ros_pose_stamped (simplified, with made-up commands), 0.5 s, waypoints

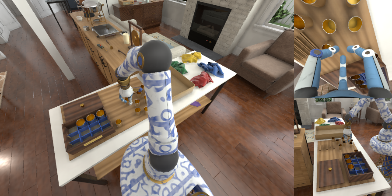R 488 -56 124, 2 -1 -100, -46 89 -2, 24, tips 0 -20 146, 17 11 147, -17 10 146. Base. Camera 4 109 756, 53 -35 -77, -55 -83 0
pose: {position: {x: 0.4880, y: -0.0556, z: 0.1242}, orientation: {x: -0.237, y: 0.971, z: -0.009, w: 0.008}}
gripper: {position: 0.0235}
thumb: {thumb_x: 0.0000, thumb_y: -0.0196, thumb_z: 0.1463}
index: {index_x: 0.0170, index_y: 0.0105, index_z: 0.1465}
middle: {middle_x: -0.0171, middle_y: 0.0098, middle_z: 0.1464}
base: {forward: 0.0000, left: 0.0000, turn_left: 0.000}

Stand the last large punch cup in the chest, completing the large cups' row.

pose: {position: {x: 0.4755, y: -0.1804, z: 0.1002}, orientation: {x: -0.187, y: 0.982, z: -0.003, w: 0.001}}
gripper: {position: 0.0237}
thumb: {thumb_x: 0.0000, thumb_y: -0.0192, thumb_z: 0.1458}
index: {index_x: 0.0175, index_y: 0.0106, index_z: 0.1461}
middle: {middle_x: -0.0173, middle_y: 0.0099, middle_z: 0.1464}
base: {forward: 0.0000, left: 0.0001, turn_left: 0.000}
